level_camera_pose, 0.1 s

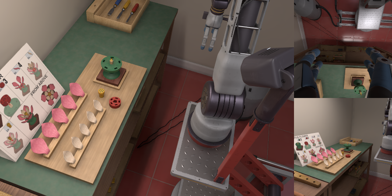R 370 852 1066, 1 100 0, -24 0 -97, 117, tips 18 -66 147, 18 66 147, -18 66 147, -18 -66 147. Base. Camera 1147, 7 78 62, 100 -9 0
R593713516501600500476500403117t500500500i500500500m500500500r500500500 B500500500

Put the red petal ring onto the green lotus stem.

R579719510500600500482500402100t500508500i500489500m500489500r500511500
